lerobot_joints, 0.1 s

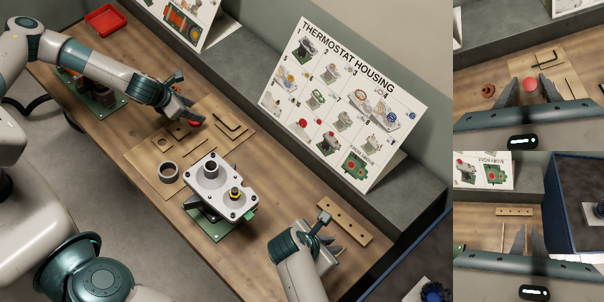R joints 69 72 -91 129 -148 67 81, 581 -405 990, 62 -11 -78, -18 -98 0, 18. L joints 62 44 -89 111 -149 62 67, 660 185 899, 58 -13 -81, -22 -97 0, 58. Torso joints 819. Base. Camera 32 -588 2234, 38 38 -84, 71 -70 0
{"right_j1.pos": 68.9, "right_j2.pos": 72.3, "right_j3.pos": -91.1, "right_j4.pos": 128.7, "right_j5.pos": -148.1, "right_j6.pos": 67.3, "right_j7.pos": 81.5, "right_grip.pos": 14, "left_j1.pos": 62.2, "left_j2.pos": 44.5, "left_j3.pos": -89.0, "left_j4.pos": 111.1, "left_j5.pos": -149.1, "left_j6.pos": 62.2, "left_j7.pos": 67.1, "left_grip.pos": 46, "t1.pos": 818.5, "forward.pos": 0.0, "left.pos": 0.0, "turn_left.pos": 0.0}

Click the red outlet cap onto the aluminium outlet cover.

{"right_j1.pos": 68.9, "right_j2.pos": 72.3, "right_j3.pos": -91.1, "right_j4.pos": 128.7, "right_j5.pos": -148.1, "right_j6.pos": 67.2, "right_j7.pos": 81.5, "right_grip.pos": 14, "left_j1.pos": 60.0, "left_j2.pos": 43.5, "left_j3.pos": -89.1, "left_j4.pos": 108.6, "left_j5.pos": -151.2, "left_j6.pos": 60.3, "left_j7.pos": 67.3, "left_grip.pos": 46, "t1.pos": 818.5, "forward.pos": 0.0, "left.pos": -0.2, "turn_left.pos": 0.0}
